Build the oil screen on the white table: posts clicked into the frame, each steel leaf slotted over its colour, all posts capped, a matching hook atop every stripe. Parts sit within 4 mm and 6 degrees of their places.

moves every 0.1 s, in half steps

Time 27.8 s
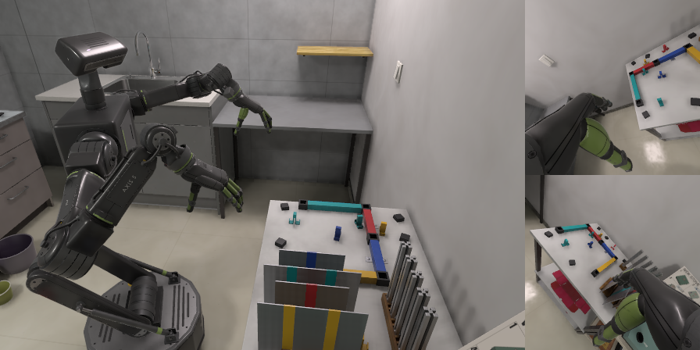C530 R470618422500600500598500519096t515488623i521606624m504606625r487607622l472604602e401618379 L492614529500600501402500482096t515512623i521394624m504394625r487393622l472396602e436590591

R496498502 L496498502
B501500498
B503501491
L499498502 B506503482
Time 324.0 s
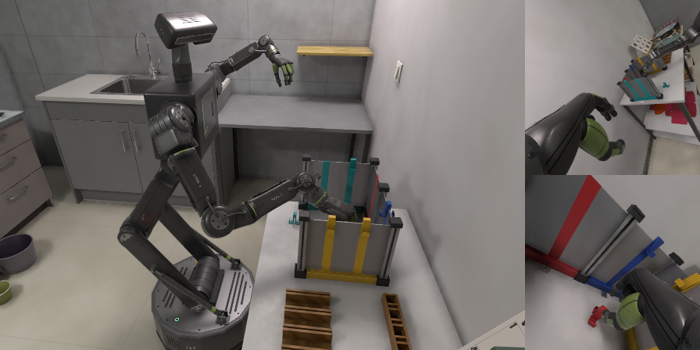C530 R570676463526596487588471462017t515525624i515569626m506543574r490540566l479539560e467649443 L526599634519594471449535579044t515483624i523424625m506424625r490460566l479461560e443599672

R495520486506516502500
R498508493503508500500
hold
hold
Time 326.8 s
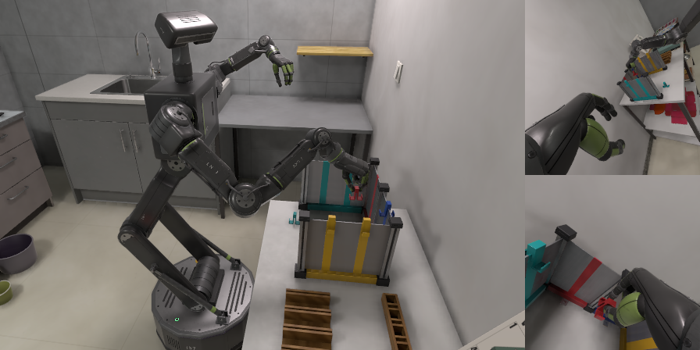C530 R579642483518598498597482483001t515534624i516555626m506544564r490541557l479540552e489633449 L527599634519594471449535579044t515483624i523424625m506424625r490460566l479461560e442599672

R552424544500492503500
R564434541500494503500r500502499l500501499
R565450537
R558468529
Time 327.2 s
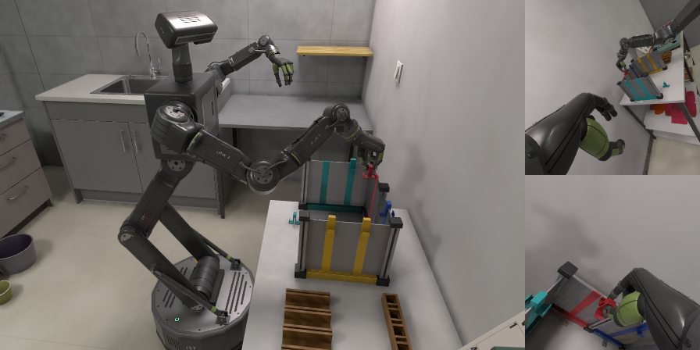C530 R592628492515599499598485488002t515534624i516555626m506545563r490542556l478542551e502620461 L527599634519594471449535579044t515483624i523424625m506424625r490460566l479461560e442599672

R542490517500502497500
R524504508
R509508502
hold
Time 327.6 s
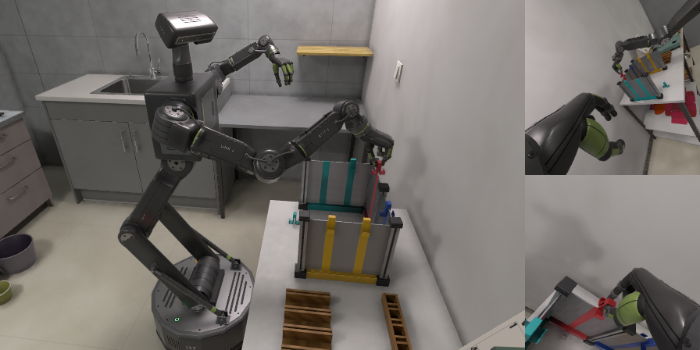C530 R599628495516599499598484487002t515534624i516555626m506545563r490543556l478542551e505616466 L527599634519594471449535579044t515483624i523424625m506424625r490460566l479461560e442599672

hold
hold
R501506498498506506500
R504512498497512510500
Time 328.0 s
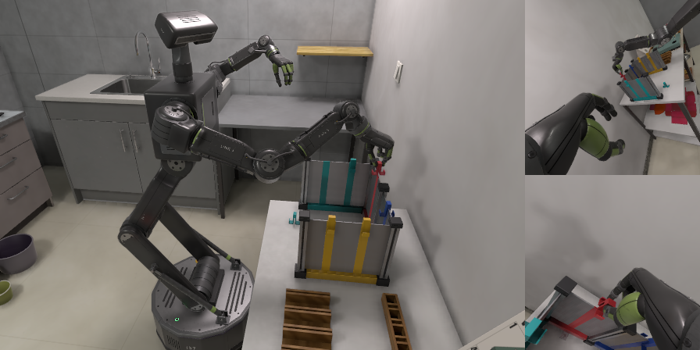C530 R599629495514599498598486485002t515534624i516555626m506545563r490543556l478542551e505616467 L526599634519594471449535579044t515483624i523424625m506424625r490460566l479461560e442599672

R503508500
R498506499
R498510496
R498512496
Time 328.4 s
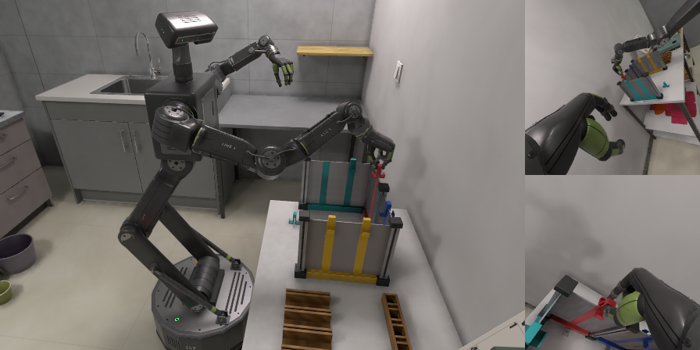C530 R599631495511599497598488482002t515534624i516555626m506545563r490543556l478542551e506615469 L527599634519594471449535579044t515483624i523424625m506424625r490460566l479461560e442599672

R497508498
hold
hold
hold
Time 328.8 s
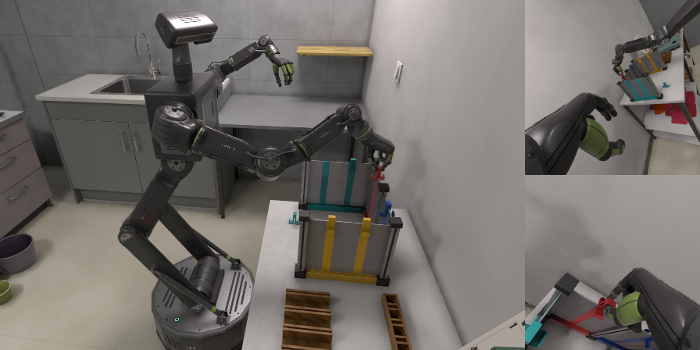C530 R599633495511599497598488482002t515534624i516555626m506545563r490543556l478542551e505616469 L527599634519594471449535579044t515483624i523424625m506424625r490460566l479461560e442599672

R498508499500502500500
R498520499
R498526499
R497522498
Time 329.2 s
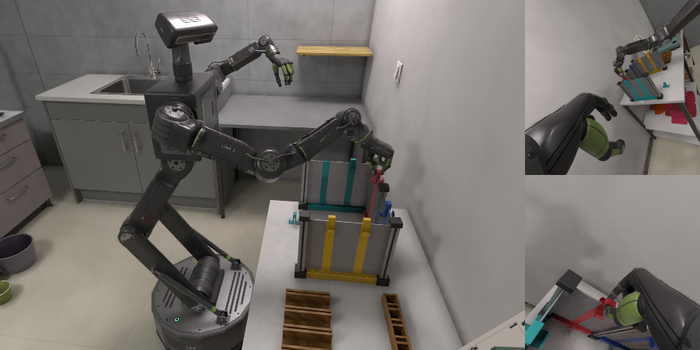C530 R600637495511599497597488481002t515534624i516555626m506545563r490543556l478542551e505617470 L527599634519594471449535579044t515483624i523424625m506424625r490460566l479461560e442599672

R497512498
R498502499498500499500t503513496
hold
hold
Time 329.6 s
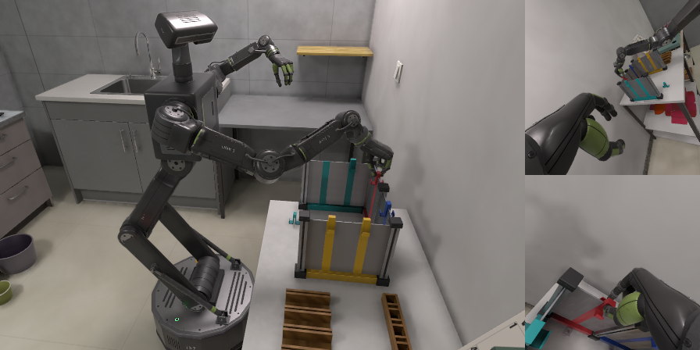C530 R600638495512599496597488481001t516534624i516555626m506545563r490543556l478542551e505618470 L526599634519594471449535579044t515483624i523424625m506424625r490460566l479461560e442599672

Rt502509497i501492497
Rt500503499i500497499
Rt500499500i500501500
Rt500497500i500503500
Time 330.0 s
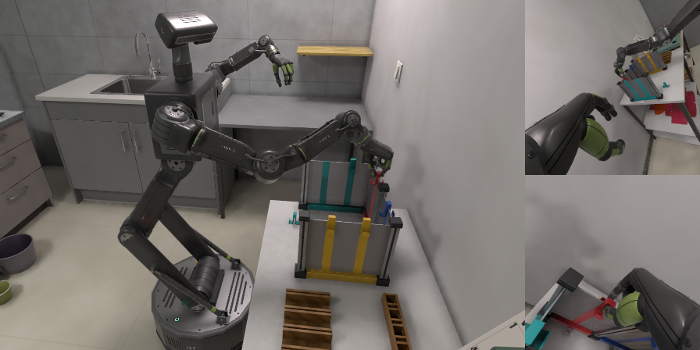C530 R600638495512599496597488481004t516532624i516557626m506545563r490543556l478542551e505618470 L527599634519594471449535579044t515483624i523424625m506424625r490460566l479461560e442599672

Rt500495500i500505500
Rt499489500i499513500m500498503r500498504l500498504
R497498498t499493500i499511500m500498505r500499504l500499503
Rt499497500m500499507r500498507l501498506
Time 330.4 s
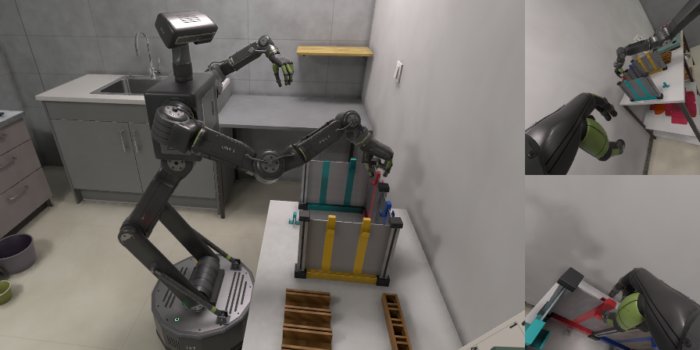C530 R600638495511599496597488481017t515524624i515568626m506543567r490541559l478540554e505618470 L527599634519594471449535579044t515483624i523424625m506424625r490460566l479461560e442599672

Rl501500503
Rm500500503r500500504l500500503
Ri500499500m500500502r500500502l500500502
Rm500500502r500500502
R497494498m500500502
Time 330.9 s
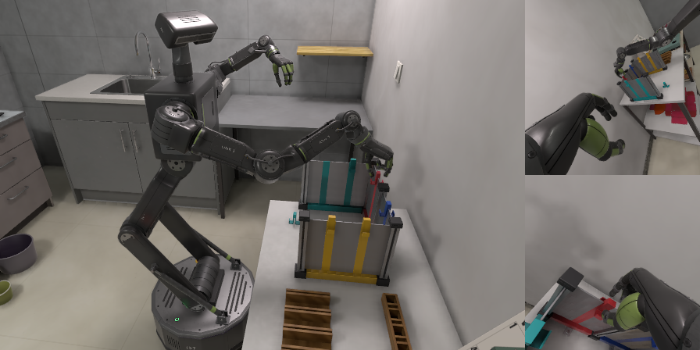C530 R600638495511599496597488481016t515525624i515569626m506543572r490541565l478540558e505618470 L527599634519594471449535579044t515483624i523424625m506424625r490460566l479461560e442599672

R497480498m500500502r500500502l501500501
R497464498m500500502
R493454500502500501500m500501502
R482458501l500499501
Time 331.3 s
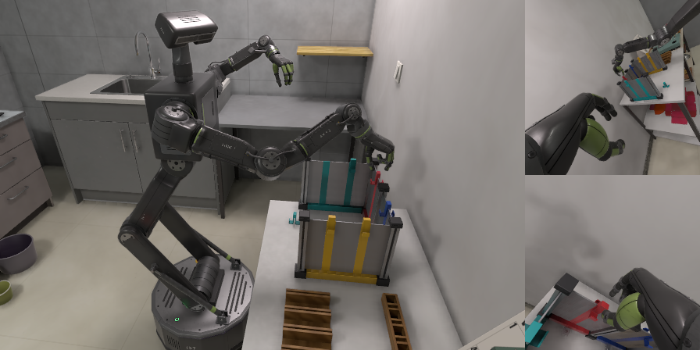C530 R599631495511599497598489481016t515525624i515569626m507543574r490541566l479540559e506616470 L527599634519594471449535579044t515483624i523424625m506424625r490460566l479461560e442599672

R466478502502500501500
R449500501502500501500e485526474
R432524504503500502500e475544466
R422542504503500502500e465558466
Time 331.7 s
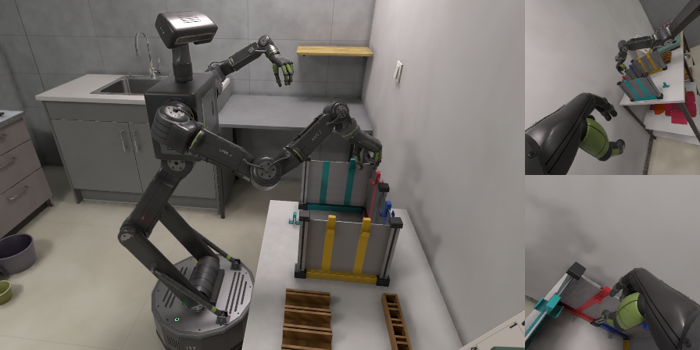C530 R587633496510599498598490481016t515525624i515569626m507544574r490541566l479539560e502621464 L526599634519594471449535579044t515483624i523424625m506424625r490460566l479461560e442599672

R416556504504500505500e459562469
R415560506
R415562506502500504500
R416562504504498505500
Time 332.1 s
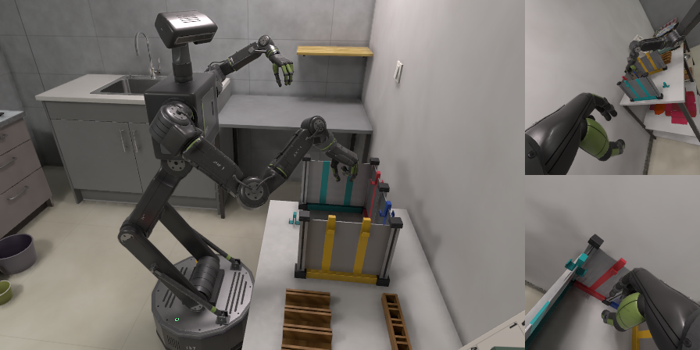C530 R570646498508600499598492481016t515525624i515569626m507544574r490541566l479539560e493634457 L526599634519594471449535579044t515483624i523424625m506424625r490460566l479461560e442599672

R418562503502498507500
R418562503501500506500
R416562504501500506500
R418560506501500506500
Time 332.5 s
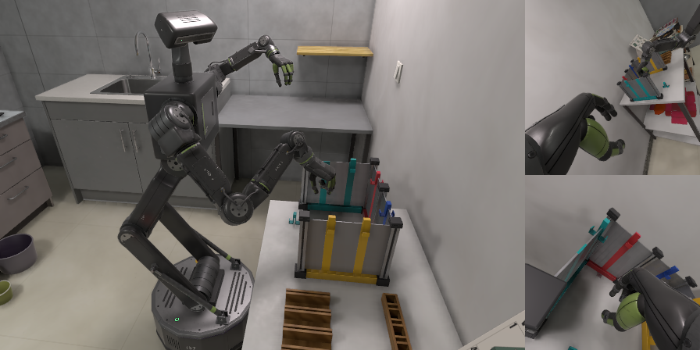C530 R552660499504600500598496481016t515525624i515569626m507544574r490541566l479539560e480645452 L526599634519594471449535579044t515483624i523424625m506424625r490460566l479461560e442599672

R418560506501500506500e446534479
R420562507501500506500e443530479
R426560504
R436552504499500504500
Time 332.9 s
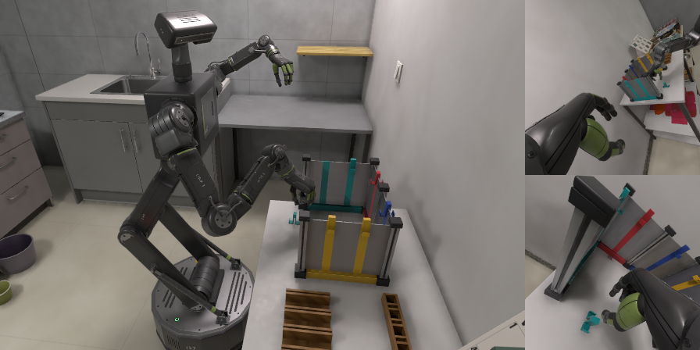C530 R536673500501600500598499481016t515525624i515569626m507544574r490541566l479539560e468652448 L526599634519594471449535579044t515483624i523424625m506424625r490460566l479461560e443599672

R453544502
R472532501
R487518500
hold
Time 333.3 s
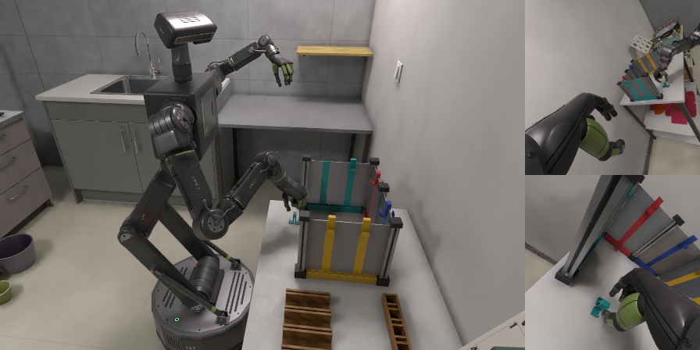C530 R531679501500600500598500481016t515525624i515569626m507544574r490541566l479539560e461655447 L526599634519594471449535579044t515483624i523424625m506424625r490460566l479461560e443599672

hold
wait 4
R501498498
hold
hold
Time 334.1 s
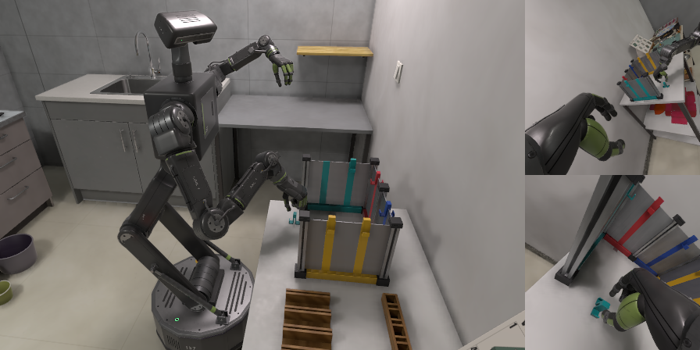C530 R531679501500600500598500481016t515525624i515569626m507544574r490541566l479539560e462655447 L526599634519594471449535579044t515483624i523424625m506424625r490460566l479461560e442599672

hold
R497514498t500505500i500494500
R497526498
R497526498t500505500i500494500
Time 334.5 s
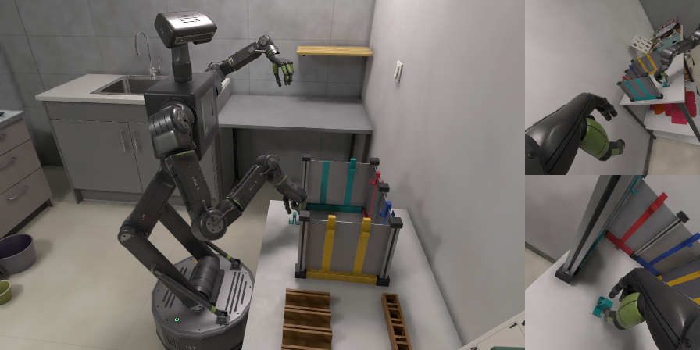C530 R531683501500600500598500481010t515529624i515564626m507544574r490541566l479539560e460655447 L526599634519594471449535579044t515483624i523424625m506424625r490460566l479461560e442599672

R498518499t500505500i500494500
Rt500504500i501494500
R498502499t500505500i501494500
Rt500505500i501494500
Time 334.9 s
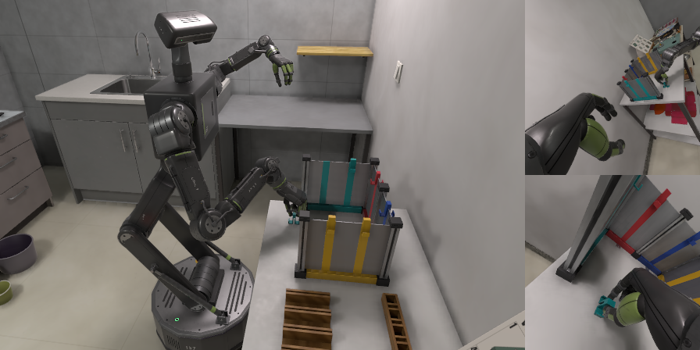C530 R531685501500600500598500481003t515533625i516558626m507544574r490541566l479539560e459656447 L526599634519594471449535579044t515483624i523424625m506424625r490460566l479461560e442599672

Rt500501500i500496500
Rt501504499i501494498m500500499r500500499l500500499
R498496499t501509497i502490496m500500497r500500497l501500498
R498484499502498501500t501513495i502489495l501500497
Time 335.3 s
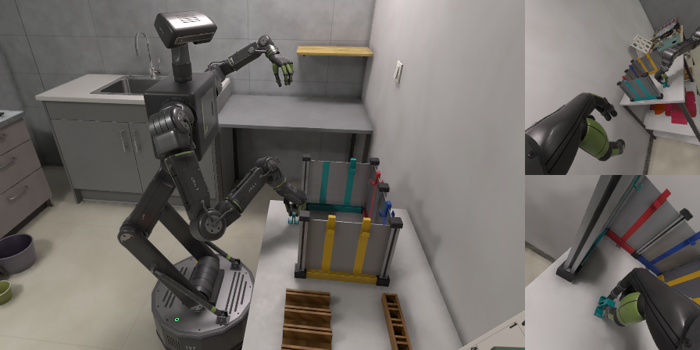C530 R531684501500600500598500481001t515534625i517556626m507544573r490541565l479539559e459656447 L526599634519594471449535579044t515483624i523424625m506424625r490460566l479461560e442599672

R500470500502492501500t501512496m500500497r500500497
R500458497500482500500t501513496i501488496m500500497r500500497l501501497
R500450497500472500500m500500497r500500497
R501444498500466500500m500500497r500500497l501500498e524468468
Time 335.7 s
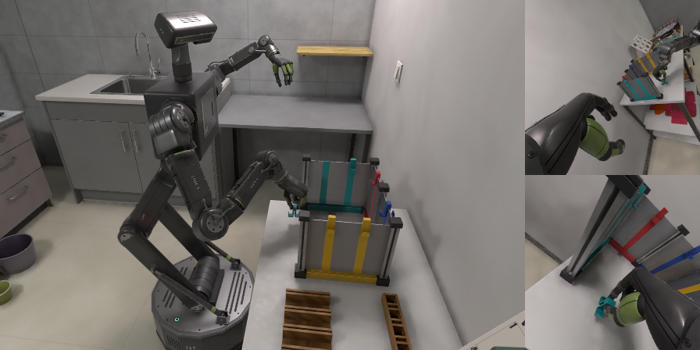C530 R531675501499600500600501497000t515535624i516556626m507544569r490540561l479540555e462653444 L526599634519594471449535579044t515483624i523424625m506424625r490460566l479461560e442599672

R504438501500462500500m500500497r500500497l500500498
R508436503500462500500
R509434504502462501500i502487495m500500497r500501497l500500498
R514432508502460501500
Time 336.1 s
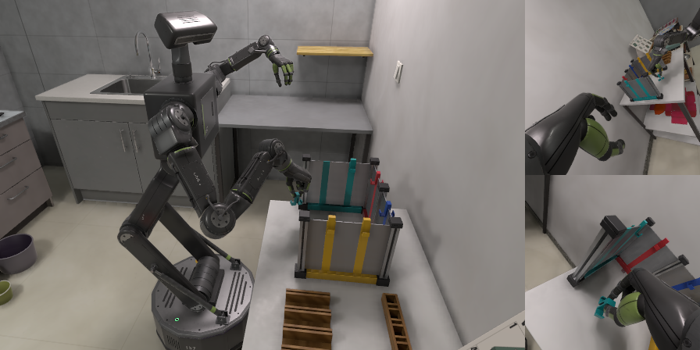C530 R533661502499600500597501525000t515534624i516556626m507544566r490541558l479539553e468645439 L526599634519594471449535579044t515483624i523424625m506424625r490460566l479461560e443599672

R523430510500460500500m500500497l500501498
R532434514500462500500
R540438520502462501500m500501498r499501499
R545444524502462501500
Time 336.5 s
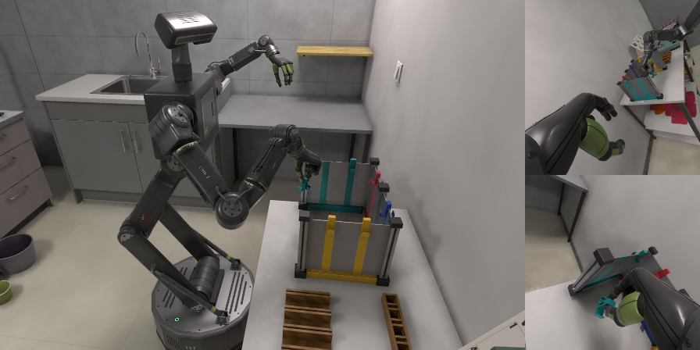C530 R540648506499600499585502552001t515534624i516556626m507545563r490542557l479540551e479637439 L526599634519594471449535579044t515483624i523424625m506424625r490460566l479461560e443599672

R546446522501462498500l500501499
R543448520501462498500r500501499
R537448518501462498500
R531450519501462498500
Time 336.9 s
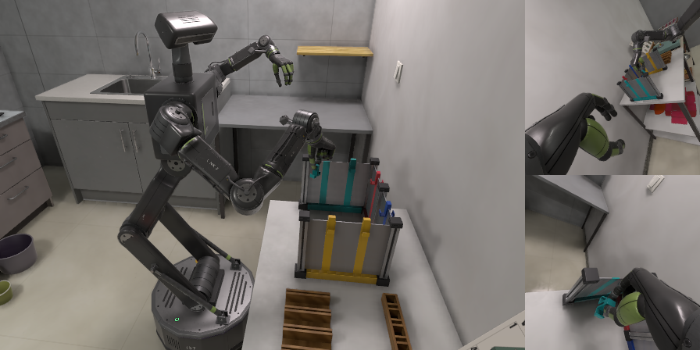C530 R549637511499600500567501574001t515534624i516556626m507545563r490543556l478541551e489629445 L527599634519594471449535579044t515483624i523424625m506424625r490460566l479461560e443599672

R527452521500462500500
R525456524500462500500
R524462528501462498500
R523468530501462498500
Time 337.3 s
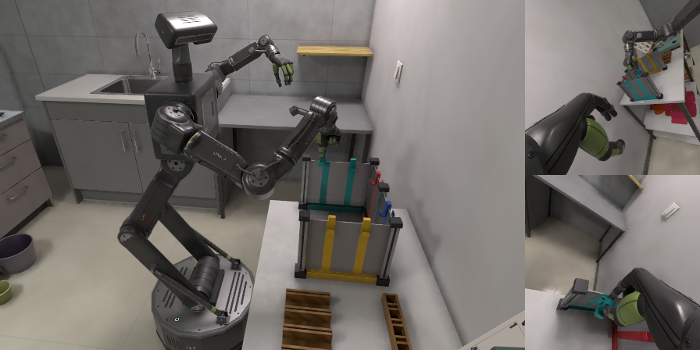C530 R555628517499600500543500590001t515534624i516556626m507545563r490543556l478541551e498620452 L527599634519594471449535579044t515483624i523424625m506424625r490460566l479461560e442599672

R521474529501462498500
R519486527501464498500
R516498525500468500500
R509508514500476500500
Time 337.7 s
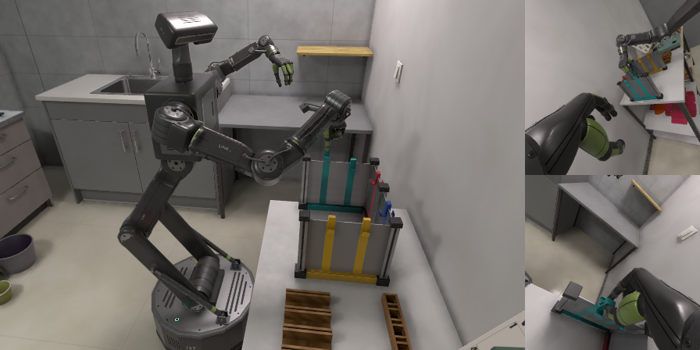C530 R560626523499600500519500598001t515534624i516556626m507545563r490543556l478541551e504614461 L527599634519594471449535579044t515483624i523424625m506424625r490460566l479461560e442599672

R504512505501484498500
R498510499501490498500
hold
hold
hold
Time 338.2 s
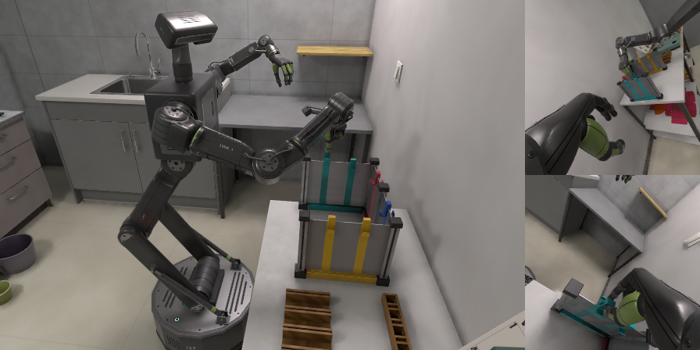C530 R560628523500600501513499599001t515534624i516556626m507545563r490543556l478541551e504614462 L526599634519594471449535579044t515483624i523424625m506424625r490460566l479461560e442599672

R498504499503506500500
R498510499508512499500
R498510499
R497508498
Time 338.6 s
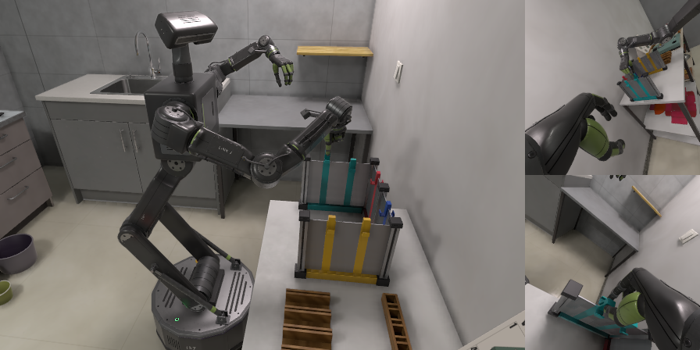C530 R560630523500600504519496598001t515534624i516556626m507545563r490543556l478541551e503617461 L526599634519594471449535579044t515483624i523424625m506424625r490460566l479461560e442599672

R497508500
R498512499
hold
R497502498
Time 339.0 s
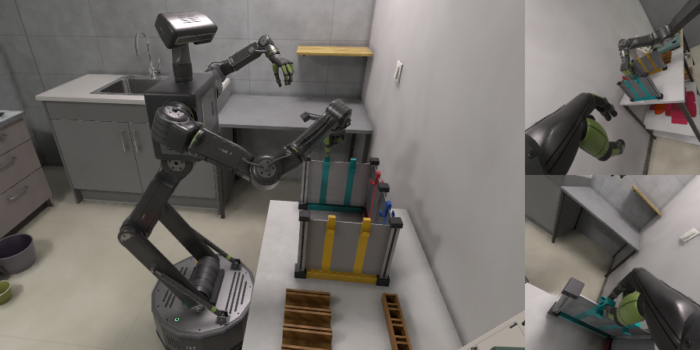C530 R560632523500600504518496598001t515534624i516556626m507545563r490543556l478541551e502618461 L527599634519594471449535579044t515483624i523424625m506424625r490460566l479461560e442599672

hold
hold
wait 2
R497510498
R497520498
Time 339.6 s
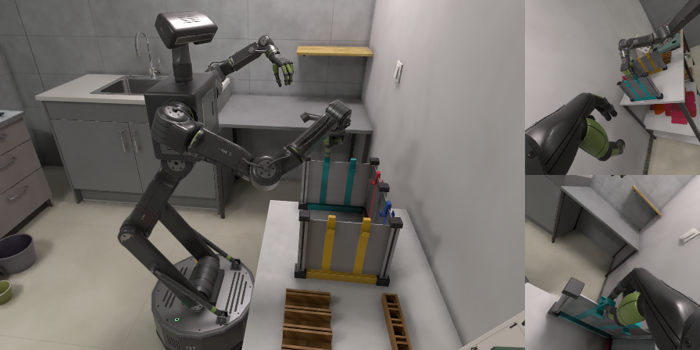C530 R560633523500600504518496598001t515534624i516556626m507545563r490543556l478541551e502619461 L526599634519594471449535579044t515483624i523424625m506424625r490460566l479461560e442599672

R497526498t503512497i502488496
R497522498
R497514498
hold
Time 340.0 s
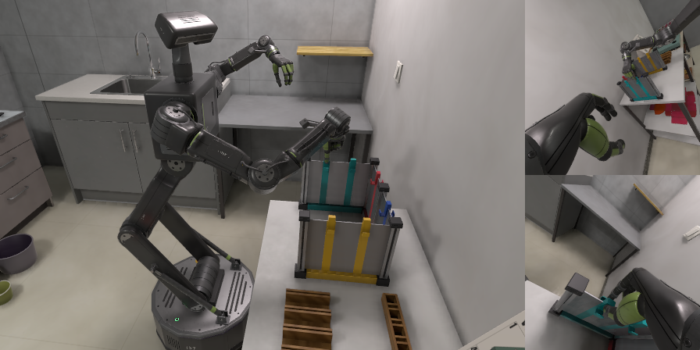C530 R560638523500600504518496598001t516534625i516556626m507545563r490543556l478541551e501622461 L526599634519594471449535579044t515483624i523424625m506424625r490460566l479461560e442599672

hold
R498500499t501506498i501494498
Rt500499500i500499500
R497498498t500498500i500502500
R497494498t500496500i499504500
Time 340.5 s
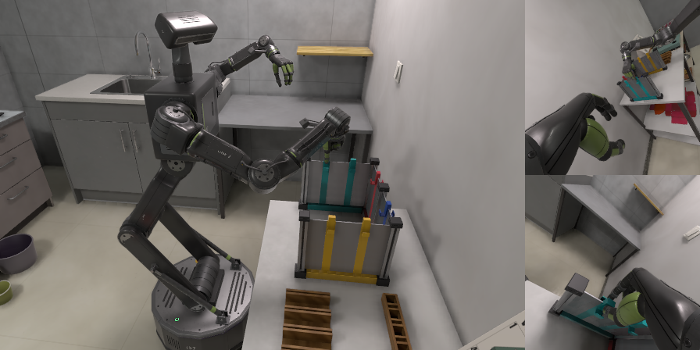C530 R560638523500600504518496598004t515532625i516557626m507545563r490543556l478541551e501622461 L527599634519594471449535579044t515483624i523424625m506424625r490460566l479461560e443599672

R497482498t500490500i499512499m500500502r500499502l500499501
R497466498t500479500i499524499m500501504r500497503l501498505
R491448498i500523499m500499504r500498506l500498504
R482436501i500515500m500498507r500499504l500499503
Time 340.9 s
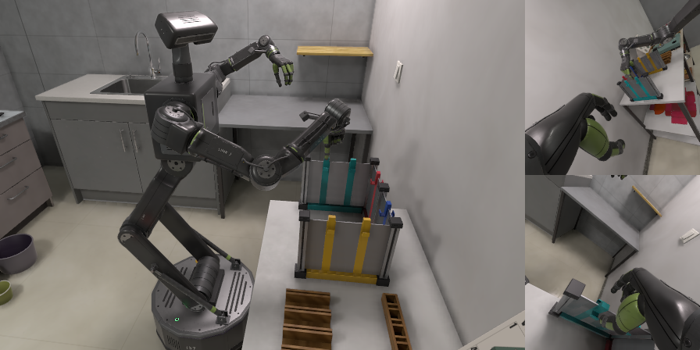C530 R559630523500600504518496598034t515514625i515580625m507545567r490540560l478539555e502619461 L527599634519594471449535579044t515483624i523424625m506424625r490460566l479461560e442599672

R462428504i500505500m500498507l500501504
R445426506r500500502
R435430506m499500503r500500502
R434434505r500500502
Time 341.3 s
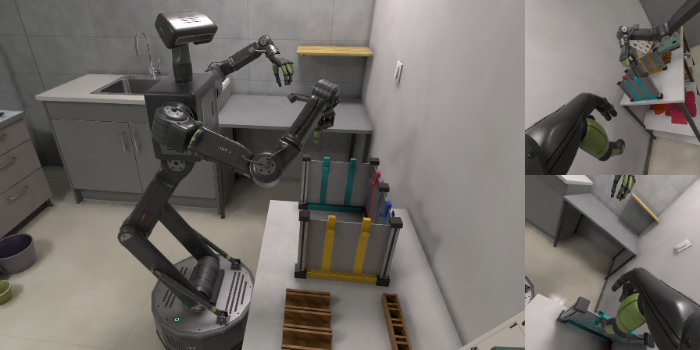C530 R548615525501600504518496598037t515511625i515583625m506543573r490540563l478540558e503614458 L526599634519594471449535579044t515483624i523424625m506424625r490460566l479461560e442599672

R441442505r500500502l500499501
R451456505r500500502
R464478505r500500502
R476494502l501500501
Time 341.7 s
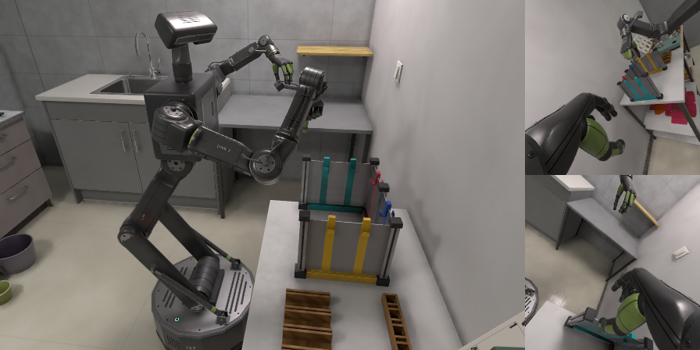C530 R538608526501600504518496598037t515511625i515583625m506543574r490540565l478539559e503612457 L526599634519594471449535579044t515483624i523424625m506424625r490460566l479461560e443599672

R486500499r500500501l501500501
hold
hold
hold
R508506496t500511500i500488500
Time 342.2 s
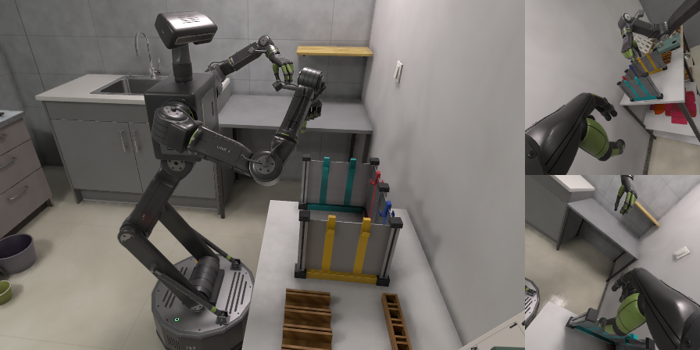C530 R537608526500600504518496598037t515511625i515583625m506543574r490540566l479539560e503612457 L527599634519594471449535579044t515483624i523424625m506424625r490460566l479461560e443599672

R522516494
R536532492497500500500t499511500i500488500
R547546491t500503500
R556558489497500500500t500503500
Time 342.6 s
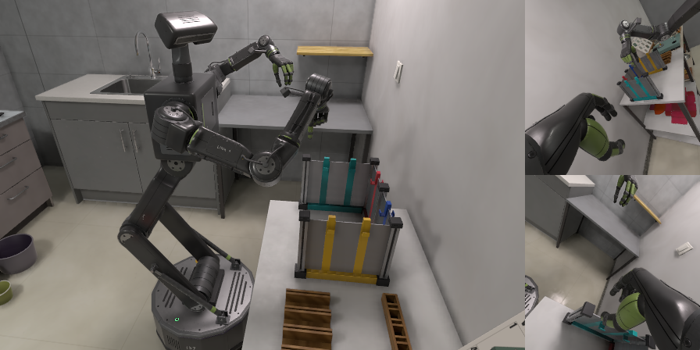C530 R545615525500600503518497598020t515522625i515570626m506543574r490540566l479539560e503614458 L526599634519594471449535579044t515483624i523424625m506424625r490460566l479461560e443599672

R560562488497500500500t500501499i500497499
R557560488t501507499i501492499m500500499r500500499l500500499
R547554491497500498500t500502500i500497500m500500501r499500500l500499500
R530544493t500506499i500495499m500501499r500500499l500500499
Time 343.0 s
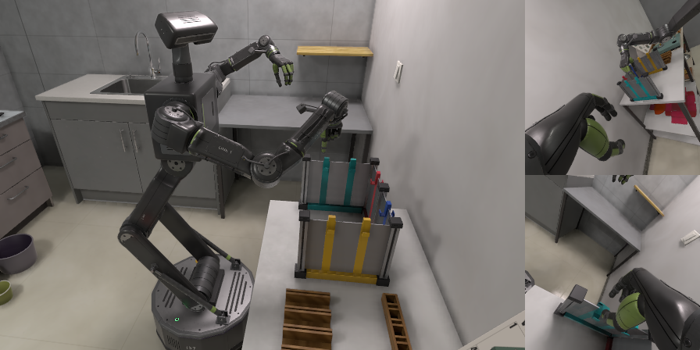C530 R557628523499600501518499598013t516526624i516565625m506543573r490540566l479539559e503616461 L527599634519594471449535579044t515483624i523424625m506424625r490460566l479461560e442599672

R515532496498500499500t499499500i499504500m500501501r500500501l500500501
R505516496
hold
R497498498
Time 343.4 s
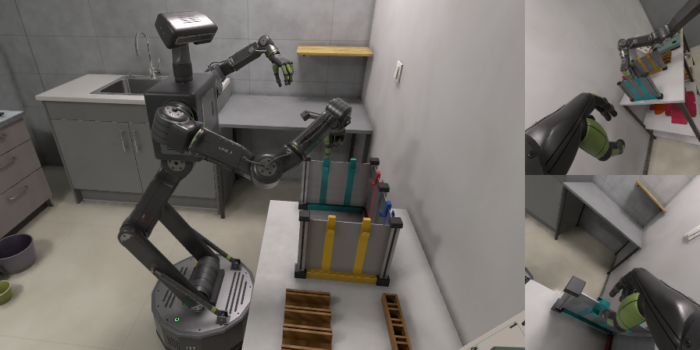C530 R560633523500600500518500598015t515526624i515568625m506544574r490540566l478539560e503618462 L526599634519594471449535579044t515483624i523424625m506424625r490460566l479461560e442599672

hold
R497500498t500504500i500497500
R496510499
R496522499t500504500i500497500
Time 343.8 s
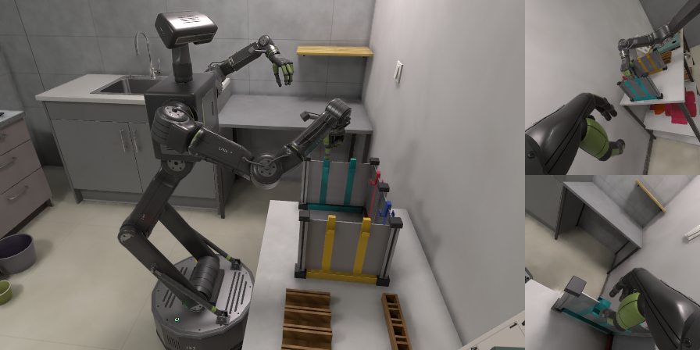C530 R560634523500600500518500598012t515528624i515567625m506544574r490540566l478539560e503618461 L526599634519594471449535579044t515483624i523424625m506424625r490460566l479461560e442599672

R496522499t500504500i500496500
R497516498
R498508499t500503500i500496500
Rt500503500i500496500
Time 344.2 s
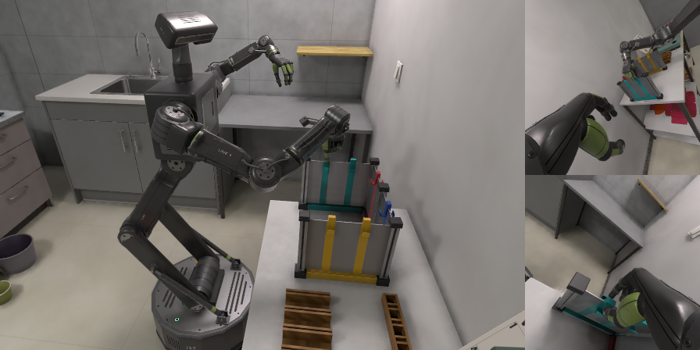C530 R560638523500600500518500598007t515532624i515563625m506544574r490540566l478539560e502621461 L527599634519594471449535579044t515483624i523424625m506424625r490460566l479461560e442599672

Rt500503500i500496500
Rt500503500i501496500
Rt500503500i501496500
Rt500504500i501496500
